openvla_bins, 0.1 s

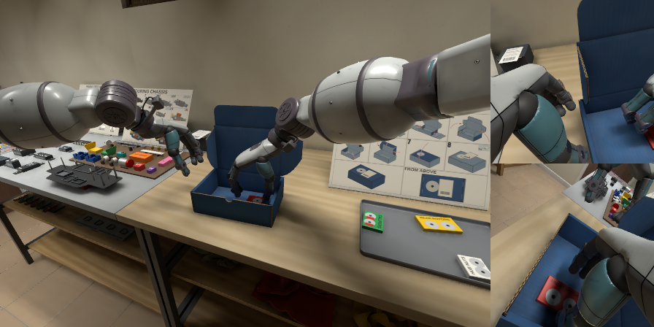R 20 85 686, 3 90 43, -94 -11 31, 66, tips 21 16 153, 30 100 155, 6 103 154. L -162 0 703, 41 86 30, -22 41 -89, 64, tips 21 -16 153, 30 -101 155, 6 -101 155. Base. Camera 1279, -4 -90 -43

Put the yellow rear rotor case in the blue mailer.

135 118 116 128 128 127 147 128 126 128 128 130 128 128 128 128 128 128 128 128 128 128 137 128 128 128 128 128 128 128 128 128 128 128 128
